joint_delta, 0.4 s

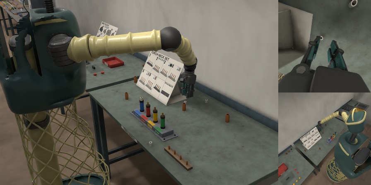R joints 98 27 52 85 107 54 -140, 820 -115 88, -2 9 -100, 16 -98 -9, 35. Torso joints 828. Base. Camera -44 -1700 957, 29 86 -43, 94 -34 -5

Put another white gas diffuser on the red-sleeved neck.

R484488497494487482511501
